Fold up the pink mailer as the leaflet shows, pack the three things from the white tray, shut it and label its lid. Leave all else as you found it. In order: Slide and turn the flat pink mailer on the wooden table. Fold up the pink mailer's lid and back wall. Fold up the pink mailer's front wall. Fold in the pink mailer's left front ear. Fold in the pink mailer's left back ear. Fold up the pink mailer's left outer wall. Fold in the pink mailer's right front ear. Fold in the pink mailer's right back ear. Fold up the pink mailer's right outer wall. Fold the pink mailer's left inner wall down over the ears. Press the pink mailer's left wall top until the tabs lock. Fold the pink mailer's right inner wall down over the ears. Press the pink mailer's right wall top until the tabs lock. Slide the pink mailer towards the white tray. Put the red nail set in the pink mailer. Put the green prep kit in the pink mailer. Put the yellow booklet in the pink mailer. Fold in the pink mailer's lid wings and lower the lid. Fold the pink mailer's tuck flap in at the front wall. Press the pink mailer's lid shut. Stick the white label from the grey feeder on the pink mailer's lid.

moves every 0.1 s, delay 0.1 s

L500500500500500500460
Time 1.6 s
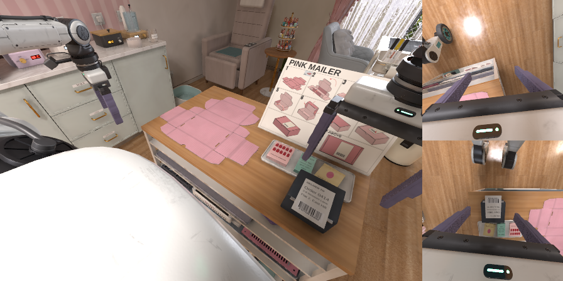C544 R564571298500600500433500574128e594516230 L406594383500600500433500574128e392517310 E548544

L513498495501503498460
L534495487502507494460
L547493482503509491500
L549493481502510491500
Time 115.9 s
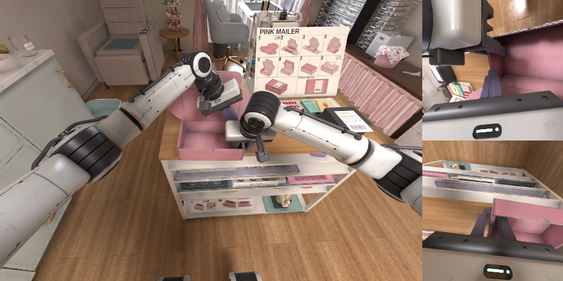C548 R526618347500593538400500499030e593571291 L526605359552585507414552503000e446561296 E497548

hold
hold
R500501501
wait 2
R499501501500500500478 L495495500e495493503
R499501502 L489479498
R499500501 L478472489
L465478480
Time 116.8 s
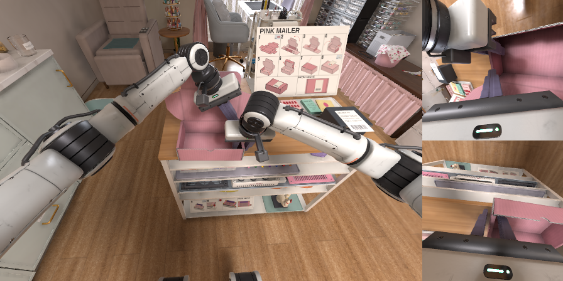C548 R525618347500593538400500499020e593571291 L520597356550586507414550503000e439559296 E497548

R499500500 L459482476
L459483475
L459483475
L459483474499501501540
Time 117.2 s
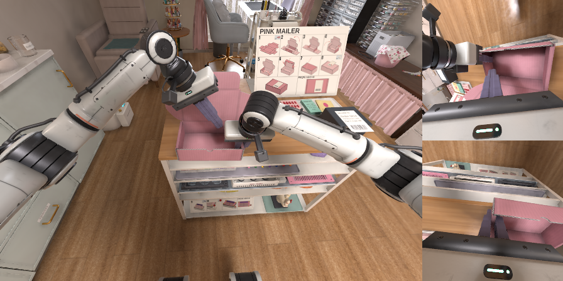C548 R525618347500593538400500499009e593571291 L502590346550586508414550503000e420563292 E497548

L458485473501501504500
R500500501 L458488473503502508500
R504498503500501500500 L458489472504502509500
R508496505500502500500 L458490471505502509500e467491485
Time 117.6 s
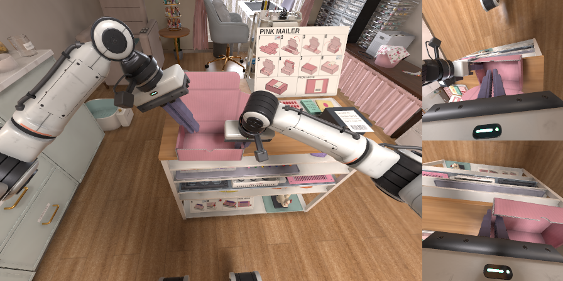C548 R526618347500593538400500499009e593571291 L484584333542590511409542507027e405562286 E497548

R511494507500502500500 L458491470505503510500e463483483
R514493509500503500500 L458490470505503510500e463479481
R517495510500504500500 L458490470504502510500e462476477
R518498511500504500500 L457491470504502509500e464476473
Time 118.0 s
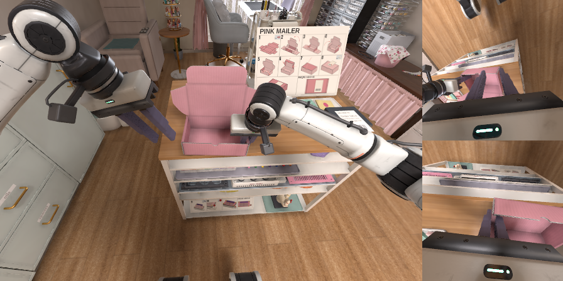C548 R532615351502593537400500504009e595569291 L466579320529594518405528513040e389554277 E497548

R519499512500504501500 L458491470504502509500e469481472
R520499513500504501500 L458490470504502510500e470479469
R520500513501504500500 L458490470505502510500e471477464
R518502512501504500500 L458490470505502509500e475481461
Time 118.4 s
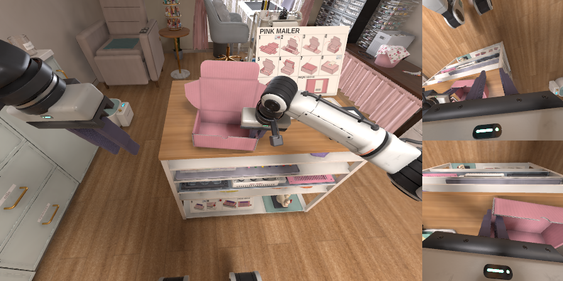C548 R541615357503593537400500510009e599567289 L447575307517595525402513517040e375544262 E497548

R517505511500504500500 L458490470504502509500
R515506509500503500500 L461490473504502509500
R512506507501502500500 L476494483502502506500
R509504506501502500500 L492498494
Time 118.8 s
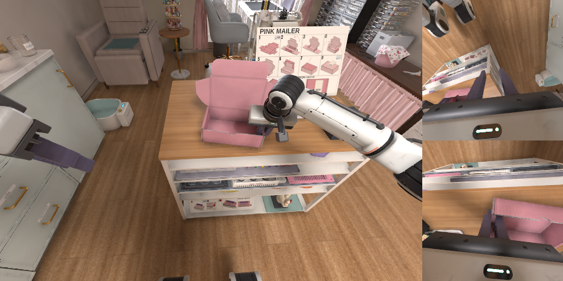C548 R547617361505593537401500515009e601568288 L432571296507595531402500520040e367540246 E497548

R505503504
R501501501500501500521
hold
hold
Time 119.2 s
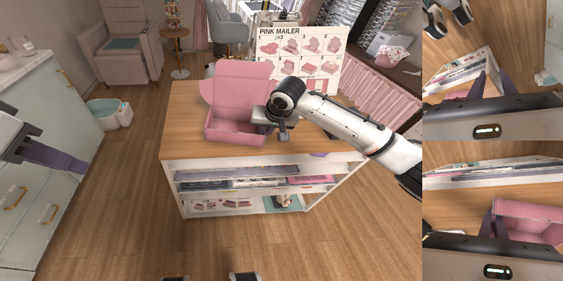C548 R549618362506593537401500516017e601568288 L432571296506595530402500520040e367539246 E497548

hold
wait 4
R500499499
hold
hold
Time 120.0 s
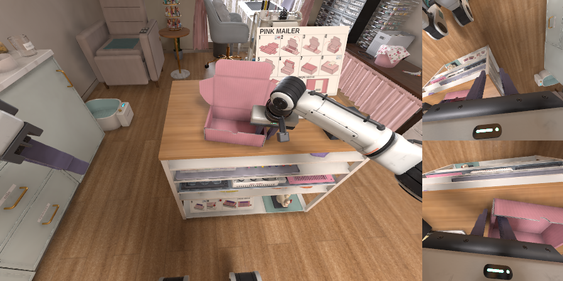C548 R549618361506593537401500516030e601568288 L432571296506595530402500520040e367539246 E497548

hold
R500479499
R499458498
R499450497
R500452496e500478509
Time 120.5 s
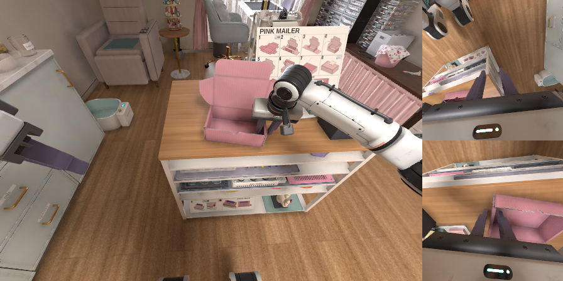C548 R548606361506593538401500516030e601562291 L432571296506595530402500520040e367539246 E497548

R502454491
R505458484499499500510e509475502
R508468473499495500500e521472493
R511478462499491499500e529475484
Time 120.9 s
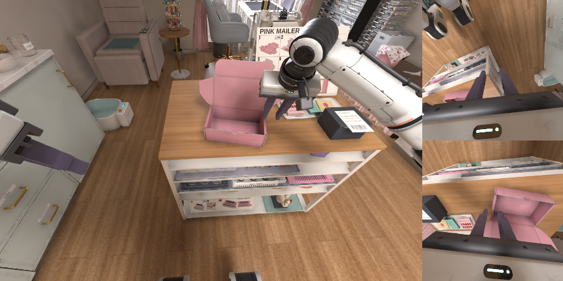C548 R550586355505593537401500514030e606551291 L432571296506595530402500520040e367540246 E497548

R513485456498489500500e532479477
R513488455497488500500
R513489454497487500500
R513489454497486500500
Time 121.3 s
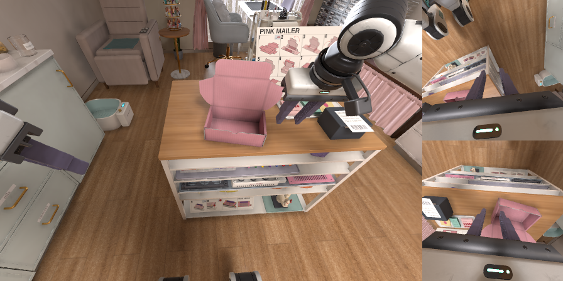C548 R555579336500593536400501497040e619545279 L432571296506595530402500520040e367539246 E497548

R513489454497487500500
R513489455497487500500
R513489455497487500500
R512489457497488500500
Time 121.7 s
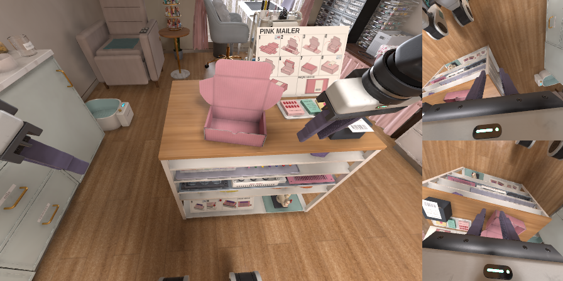C548 R561573316493594533403500477040e630541264 L432571296507595530402500520040e367539246 E497548

R508494473498492500500
hold
hold
R499500500
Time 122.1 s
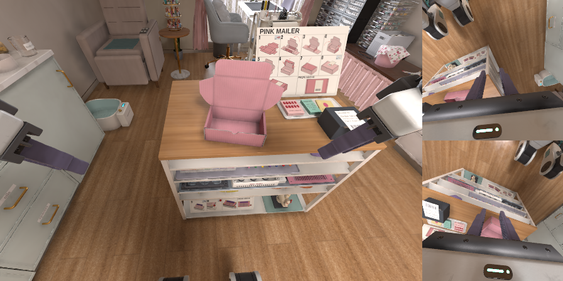C548 R564571306490595530405500468040e633539258 L432571296506595530402500520040e367539246 E497548

B501500499
B509500493
B522500482
B537499471
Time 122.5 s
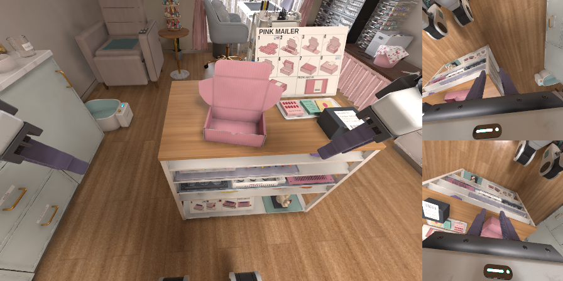C548 R564571306490595530405500468040e633539259 L432571296506595531402500520040e367540250 E497548

L500501502 B548498463
R501501501 B554498458
B554498457
B549498460
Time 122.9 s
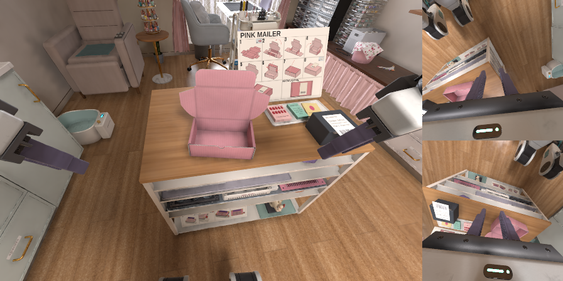C548 R564571306490595530405500468040e634539259 L432571296506595530402500520040e367539251 E497548

B539499468
B526499479
B511500491
hold
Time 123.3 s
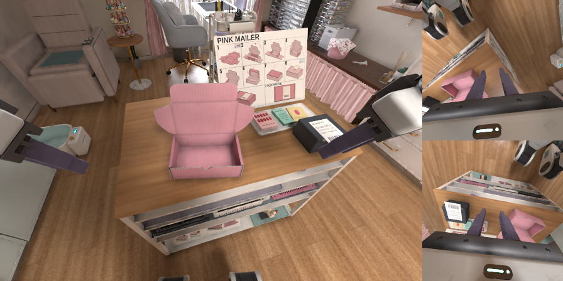C548 R564571306490595529405500468040e633539257 L432571296506595530402500520040e367539246 E497548

R499499499
hold
hold
hold
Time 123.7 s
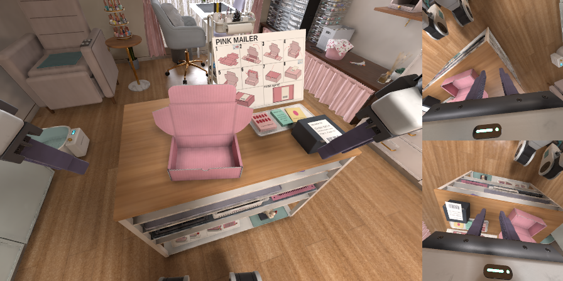C548 R564571306490595530405500468040e633539258 L432571296506595530402500520040e367539246 E497548

R497506520500500500540
R494513540500500500540
R493516547500500500540
R493515547500500500540
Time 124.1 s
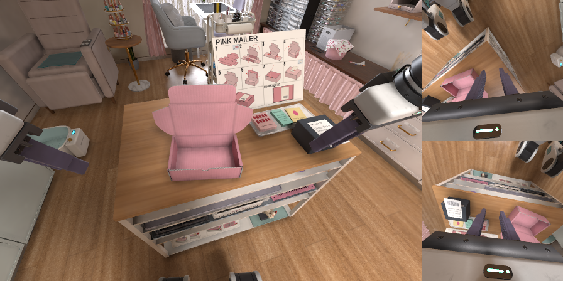C548 R562575317490595529405499468040e628543267 L432571296506595530402500520040e367539246 E497548

R494515548501500500537
R494515548
R494514547
R493514547
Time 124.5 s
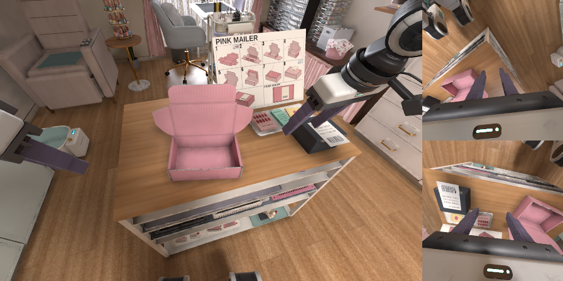C548 R559582338490595529405499468083e620548278 L432571296506595530402500520040e367539246 E497548

R493514548501501499500
R493514548e476502523
R493514548e476500521
R494514548
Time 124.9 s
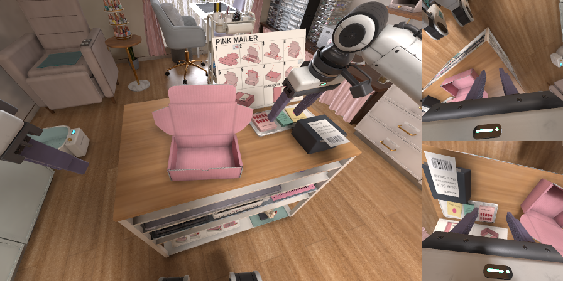C548 R556588359491595529405500469083e609549289 L432571296506595530402500520040e367539246 E497548

R494516547
R494519545
R496527535
R497533523
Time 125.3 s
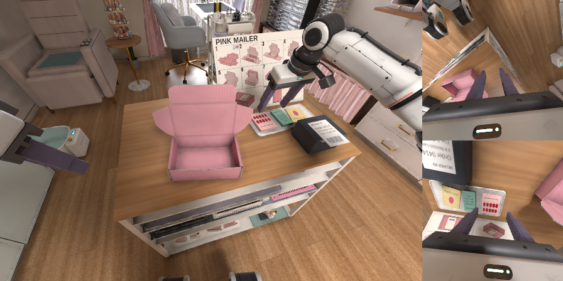C548 R553597378490595528405500469083e596551297 L432571296506595530402500520040e367539246 E497548

R499523512
R500508504
hold
hold
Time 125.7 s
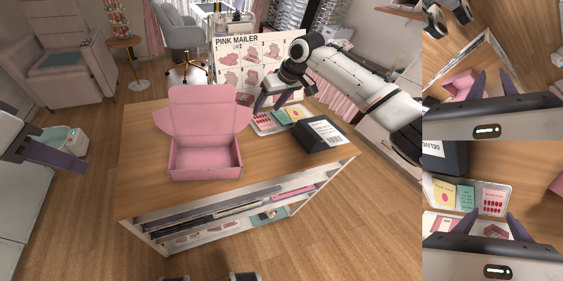C548 R553605383491595529405500469083e594553297 L432571296506595530402500520040e367540246 E497548

R501507501
R501514500500499500500
R500517500
R501516500
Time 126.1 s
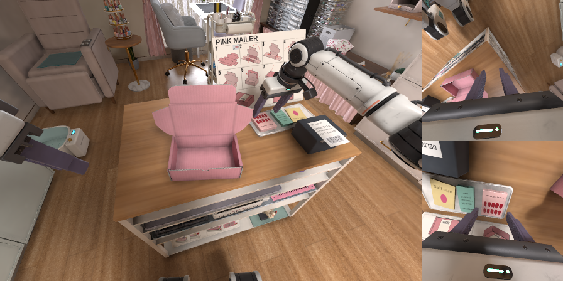C548 R553609383490595529405500468083e594555297 L432571296506595530402500520040e367540246 E497548

R500514500
R500512500
R500511500
R500511500
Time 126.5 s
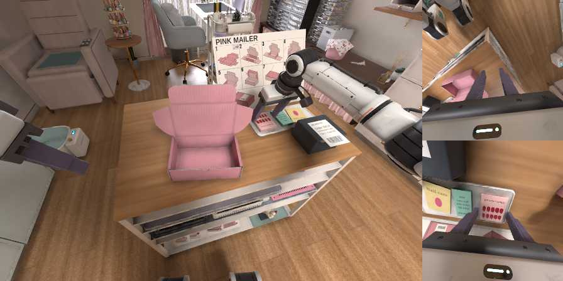C548 R553615383490595529405500468083e593558296 L432571296506595530402500520040e367540246 E497548

R500506500
hold
R500499500500499500497
R500500500
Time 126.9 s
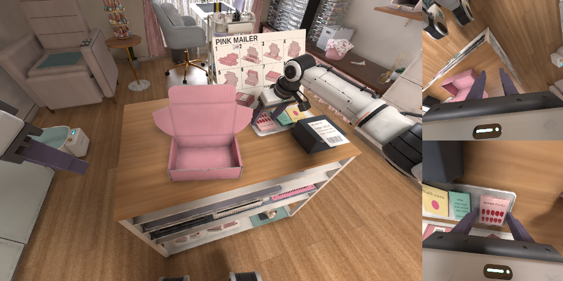C548 R553617383490595529405500468083e593559296 L432571296506595530402500520040e367540246 E497548

hold
hold
R500500500500500500497
hold
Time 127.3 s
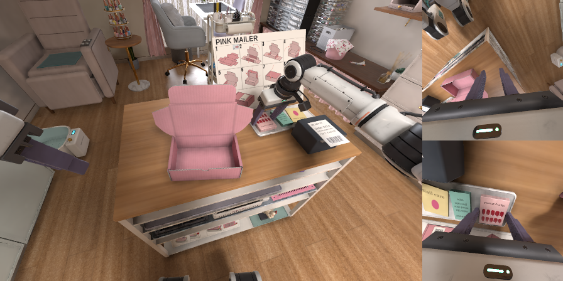C548 R553617383490595529406500467077e593559296 L432571296506595530402500520040e367540246 E497548

R500500500500500500497
hold
R500500500500500500497
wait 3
R500490500
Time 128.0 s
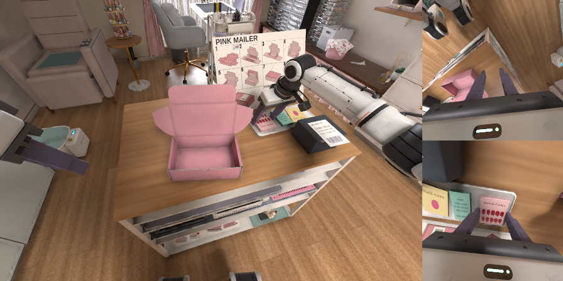C548 R553617383490595529406500467075e593559296 L432571296506595530402500520040e367540246 E497548

R500478500e503488502
R500465499e504483503
R500458495500501500500e505481503
R498463481500502500500
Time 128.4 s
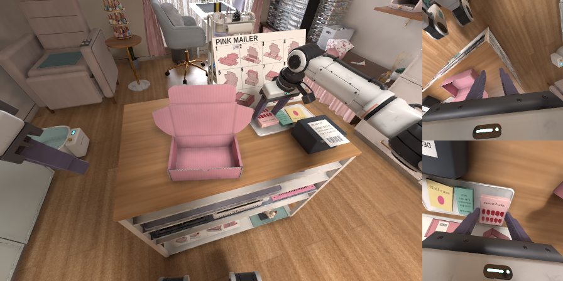C548 R553605382490595530405500467075e595552297 L432571296506595530402500520040e367539246 E497548

R496474466500503500500
R495488456499504500500
R495498452499505500500
R495502451499505500500
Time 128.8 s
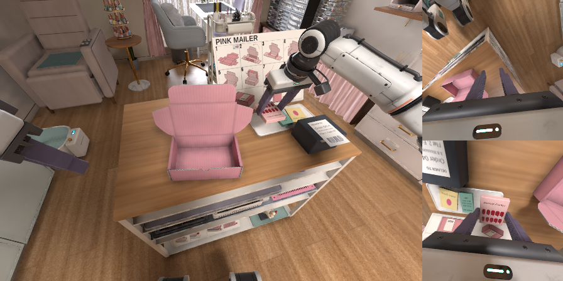C548 R551596367492595530404501473075e605552291 L432571296506595530402500520040e367539246 E497548

R494502450499505501500
R490502451499505501500
R484503454499504500500
R472502465499504500500e492503506
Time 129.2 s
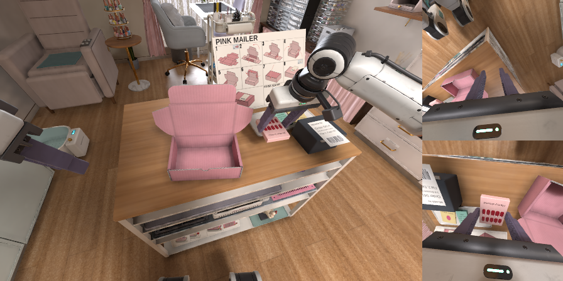C548 R548596345494595532402501480075e612555285 L432571296506595530402500520040e367539246 E497548

R461502476498505500500e478502518
R454501487499505500500
R451500494499504500500
R450500497499504501500e458491526
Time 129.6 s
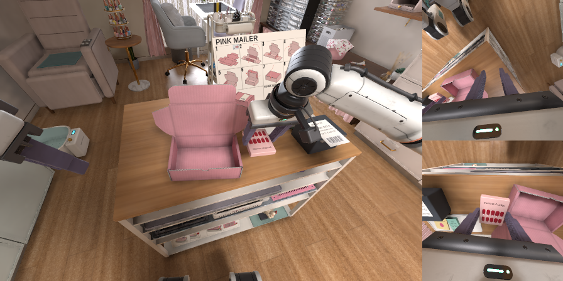C548 R531597336497595531401501487075e598556294 L432571296506595530402500520040e367540246 E497548

R451500498500504501500e460489522
R451500499500503501500e456492519
R452502498e457488516
R455511498e461492511
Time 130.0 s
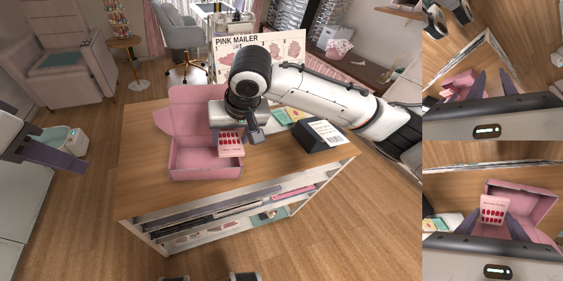C548 R508597335498595530400500493075e579551303 L432571296506595530402500520040e367539246 E497548

R462522499
R477535499
R492542500
R499532500
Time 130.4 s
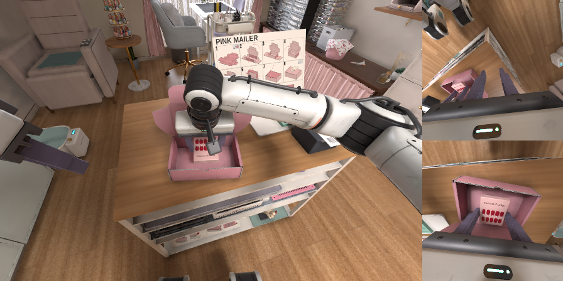C548 R495608335498595530400500493075e570556304 L432571296506595530402500520040e367539246 E497548

R501517500
R500510500
R500509500500501500508
hold
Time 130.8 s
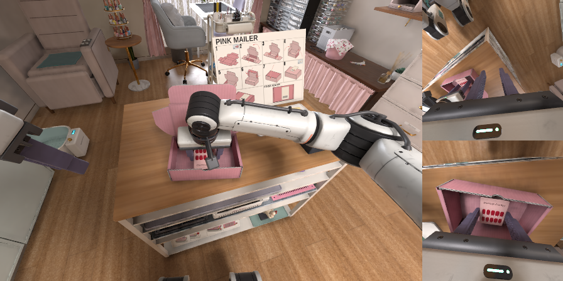C548 R495617335498595531400500493075e570560303 L432571296506595530402500520040e367539246 E497548

hold
R500500500
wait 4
R500500499
hold
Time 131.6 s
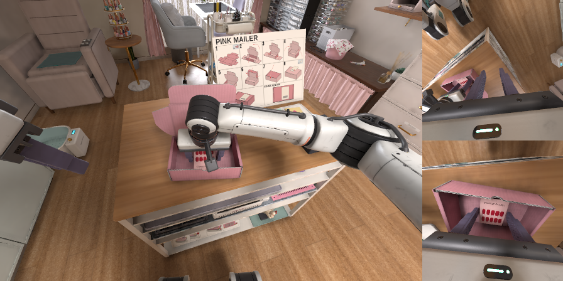C548 R495617335498595531400500493083e570560302 L432571296506595530402500520040e367539246 E497548

hold
hold
R500477500
R502455501e501477506
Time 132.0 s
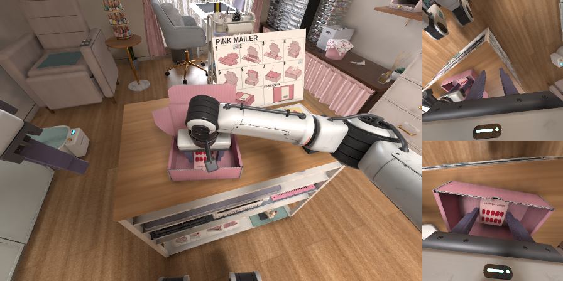C548 R495614335498595531400500494083e570558303 L432571296506595530402500520040e367539246 E497548

R511451502e509474505
R524460504500500500473e518478502
R537476506500498500500
R546491508500497500500
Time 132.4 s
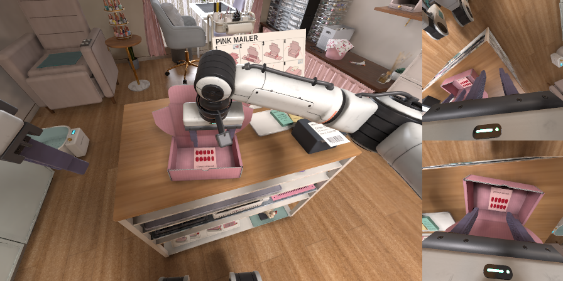C548 R505596336497595531400500492083e579549303 L432571296506595530402500520040e367539246 E497548

R551499509500496499500
R551501509500496499500
R551501509500496500500
R551502510499496500500
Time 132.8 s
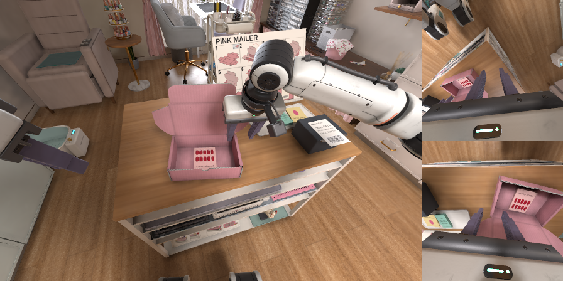C548 R528596340495595531401500486056e600550295 L432571296507595530402500520040e367539246 E497548

R551502513500496499500e535496476
R548501518500496499500e531494477
R542501527500495500500
R536500536500495500500
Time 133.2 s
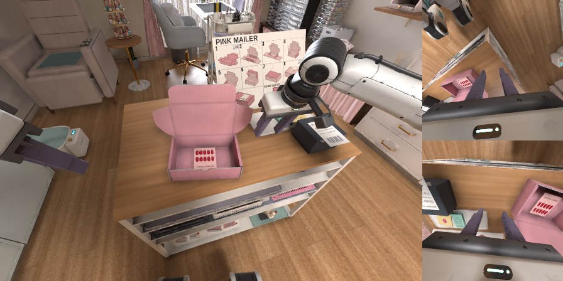C548 R549597349493595530402500479056e613548286 L432571296506595530402500520040e367539246 E497548

R531500541500496499500
R528500544500496499500
R526500546501496500500
R525499546501496500500
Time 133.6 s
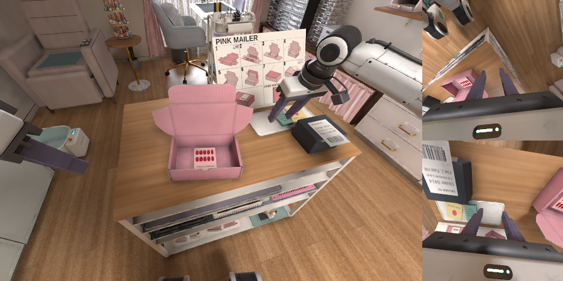C548 R562597368491595529404499472056e610547288 L432571296506595530402500520040e367539246 E497548

R525500546501497499500
R524504545501498499500
R520517536
R513528525
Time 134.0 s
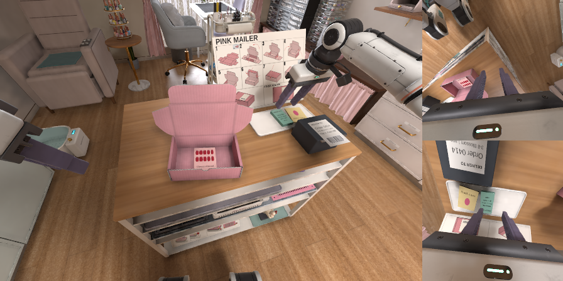C548 R573600387490595528405499469056e599546296 L432571296506595530402500520040e367539246 E497548

R507521513
hold
R499500500
hold
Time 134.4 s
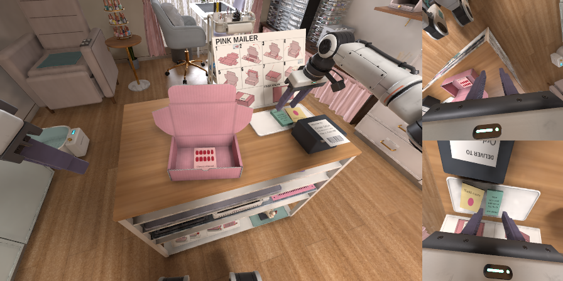C548 R574605390490595529405500469056e597548297 L432571296506595530402500520040e367539246 E497548

R499502500
R499508501
R499514501
R499517501e500503498
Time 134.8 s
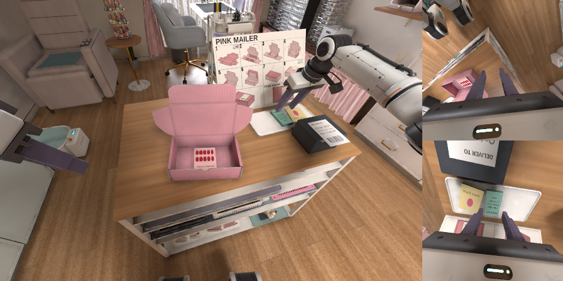C548 R574609390491595529405500469056e596549297 L432571296506595530402500520040e367539246 E497548

R499517500e500503499
R500514500e500505498
R500513500e499507498
R500511500
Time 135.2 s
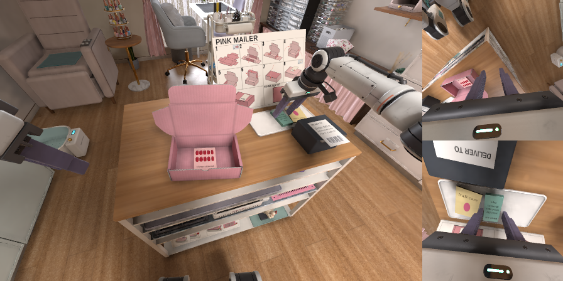C548 R574615390491595529405500469056e596551297 L432571296506595530402500520040e367539246 E497548

R500510500
R500506500
R500502500
hold
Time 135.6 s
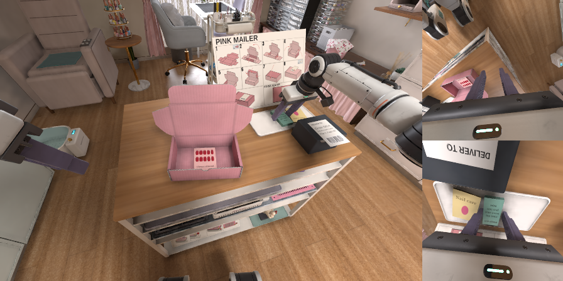C548 R574618390491595529405500469056e595553297 L432571296506595530402500520040e367539246 E497548

R501500500500500500497
hold
hold
hold
R500500500500500500497
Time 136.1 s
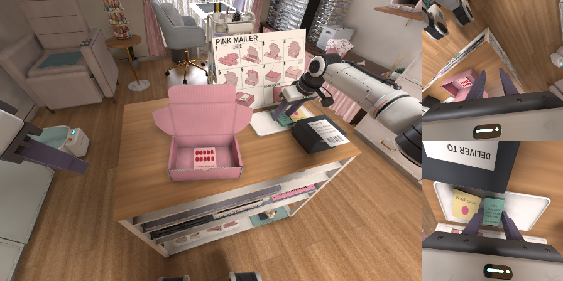C548 R574618390490595529405500469053e595553297 L432571296506595530402500520040e367539246 E497548

hold
R500500500500500500497
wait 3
R500490500
R500478500
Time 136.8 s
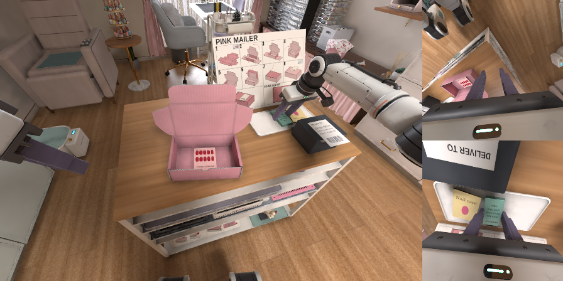C548 R574617390490595529405500469050e596552297 L432571296506595530402500520040e367539246 E497548

R499463499
R496455495
R488462481500502500500
R480476466500504500500e526495485
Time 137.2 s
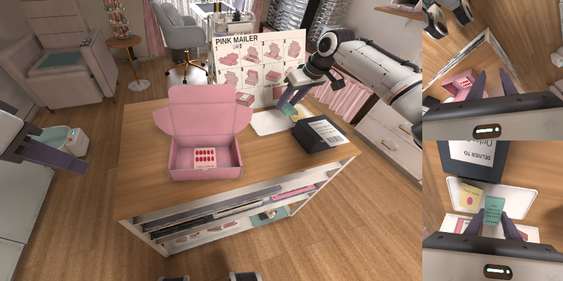C548 R571600386491595530405500470050e600547295 L432571296506595530402500520040e367539246 E497548

R476490457500504500500e527500482
R473498454499504500500e521503484
R472502454499505501500
R472502454499505501500
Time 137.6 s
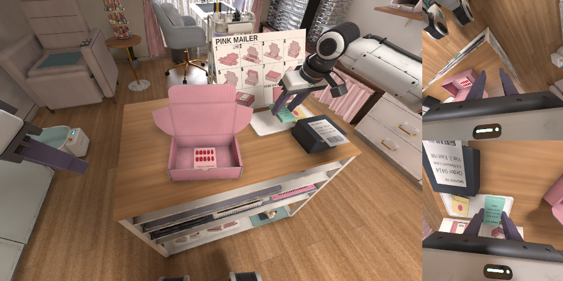C548 R560597367493595531403501477050e610547288 L432571296506595530402500520040e367539246 E497548

R472502453499504500500
R472501453499504500500
R470502455498505501500
R467502458498505501500
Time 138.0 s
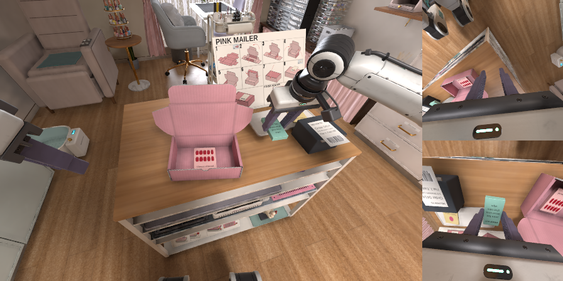C548 R548597347496595532401501484050e612549286 L432571296506595530402500520040e367539246 E497548

R460502466499504500500e482501515
R454502476499504500500
R449501487499505501500
R447502495499504501500
